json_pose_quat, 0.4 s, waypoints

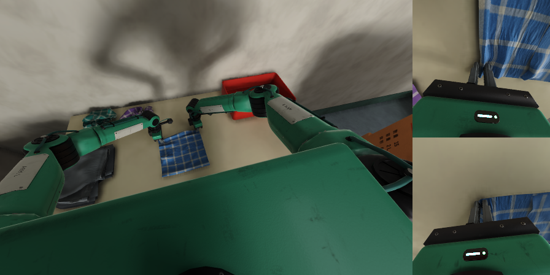R 632 -81 13, -4 0 -100, -99 -13 4, 7. L 609 154 13, -4 0 -100, -100 0 4, 13. Base. Head -14 60. Camera 121 -16 799, 48 -12 -87, -25 -97 0
{"right": {"position": [0.632, -0.081, 0.013], "rotation": [0.013, 0.752, -0.659, -0.015], "gripper": 0.007}, "left": {"position": [0.609, 0.154, 0.013], "rotation": [0.016, 0.707, -0.706, -0.014], "gripper": 0.013}, "base": [0.000, 0.000, 0.000], "head": [-0.249, 1.049]}

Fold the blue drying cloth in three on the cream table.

{"right": {"position": [0.626, -0.085, 0.038], "rotation": [0.013, 0.751, -0.661, -0.012], "gripper": 0.002}, "left": {"position": [0.605, 0.155, 0.033], "rotation": [0.019, 0.707, -0.707, -0.014], "gripper": 0.007}}
